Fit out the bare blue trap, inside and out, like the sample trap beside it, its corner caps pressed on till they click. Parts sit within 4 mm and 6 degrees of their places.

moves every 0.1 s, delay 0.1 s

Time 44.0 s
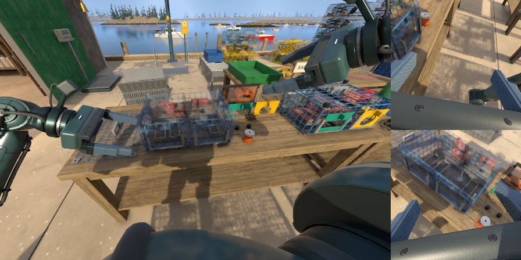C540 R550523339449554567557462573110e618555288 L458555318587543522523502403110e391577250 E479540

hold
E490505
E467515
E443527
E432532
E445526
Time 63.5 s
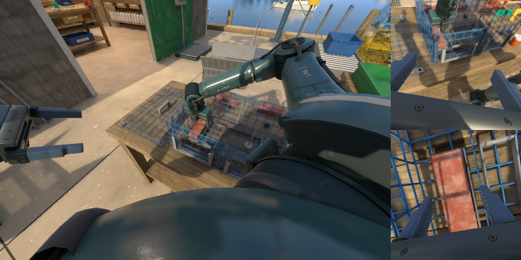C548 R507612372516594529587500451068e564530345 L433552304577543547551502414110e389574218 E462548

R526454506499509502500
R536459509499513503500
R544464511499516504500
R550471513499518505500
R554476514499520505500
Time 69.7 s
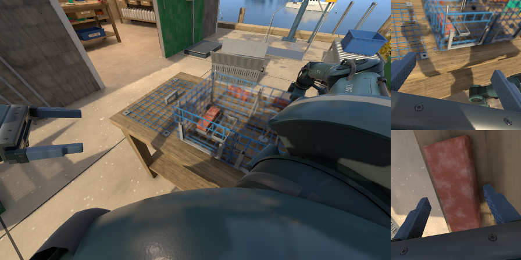C548 R631612406514596523450527418078e594536327 L433552304577543547551502414110e389574219 E462548

R500506500
hold
hold
R500500500500500500462
hold
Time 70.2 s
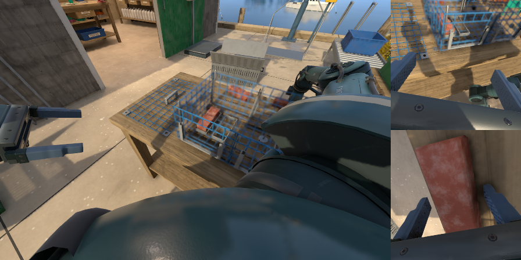C548 R631615406514596523450527418078e593537329 L433552304577543547551502414110e389574219 E462548

hold
hold
hold
hold
hold
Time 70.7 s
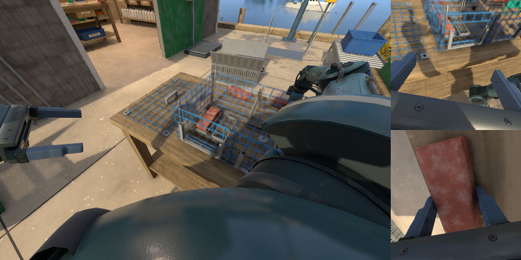C548 R631615406514596523450527418056e593537329 L433552304577543547551502414110e389574219 E462548

hold
R500489500
R499475499500499500500
R497458499500498500500
R493445498500497501500
R487437495500495501500
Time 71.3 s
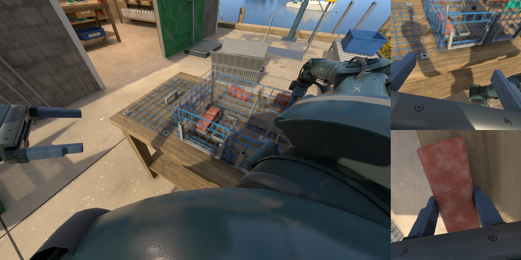C548 R630605405514597522451526417050e598534324 L433552304577543547551502414110e389574218 E462548

R481437491500492501500
R474441488500488502500
R467446486499485502500
R459453483498481502500
R452459480497478503500
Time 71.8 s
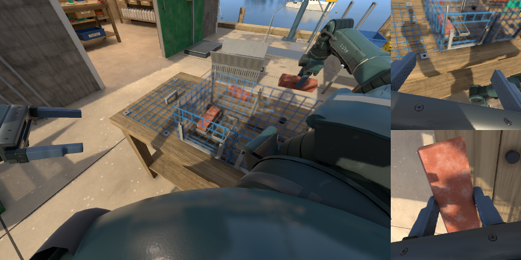C548 R619573400507597522466524409050e606535314 L433552304577543547551502414110e389574218 E462548

R447466476496476503500
R443472475496474503500
R441479473495473502500
R440484472495473502500
R440489471495472502500
